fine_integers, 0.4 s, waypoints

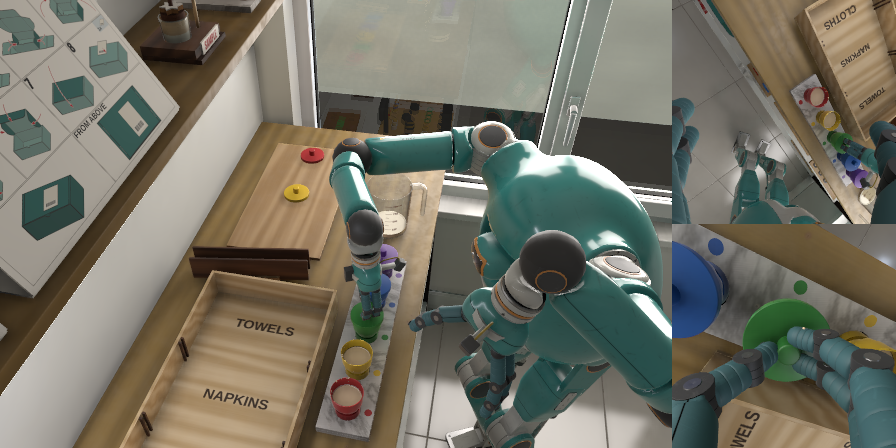R 433 -27 109, -1 2 -100, 4 100 2, 7, tips 0 -12 145, 12 11 146, -12 13 146. L 440 367 438, 34 -17 -93, 40 -86 31, 126, tips 0 75 145, 12 -74 147, -12 -74 147. Base. Camera 722 814 1170, -19 -71 -67, -96 29 -3
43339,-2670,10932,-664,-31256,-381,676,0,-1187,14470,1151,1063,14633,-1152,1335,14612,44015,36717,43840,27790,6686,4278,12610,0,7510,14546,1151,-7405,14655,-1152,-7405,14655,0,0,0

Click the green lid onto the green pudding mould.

43314,-2670,9642,-669,-31244,-370,0,0,-330,14092,1151,394,14397,-1152,539,14312,44023,36719,43834,27792,6685,4277,12610,0,7514,14544,1151,-7405,14655,-1152,-7405,14655,18,3,1
